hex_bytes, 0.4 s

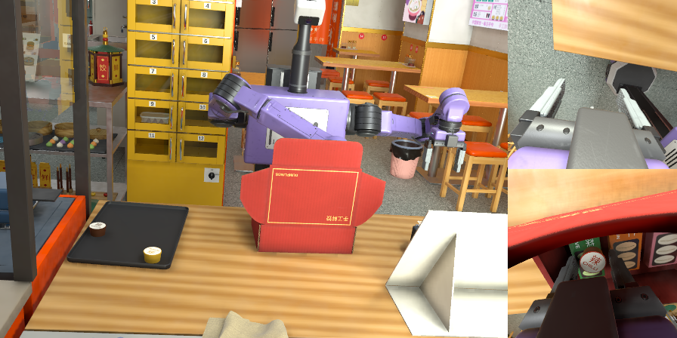R 245 599 1331, 0 100 0, -100 0 -10, 56. L 641 486 1590, 1 100 0, -100 1 -4, 94. Base. Camera 650, 3 32 95, 100 -8 0

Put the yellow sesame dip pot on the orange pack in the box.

7FE8336498008008007C380080080080080080000F800800800
